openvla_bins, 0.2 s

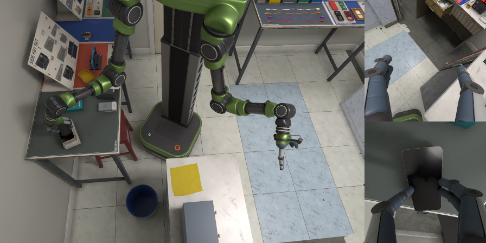R -661 39 1341, 0 38 92, 88 -44 18, 50, tips 0 -32 145, 12 35 146, -12 35 147. L 515 167 1175, 42 76 50, -61 64 -46, 126, tips 0 75 145, 12 -74 147, -12 -74 147. Base. Camera 1332, 6 -46 -89

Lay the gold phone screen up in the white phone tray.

128 130 132 128 128 128 71 128 128 128 128 128 128 128 128 128 128 128 128 128 128 128 255 128 128 128 128 128 128 128 128 128 128 128 128
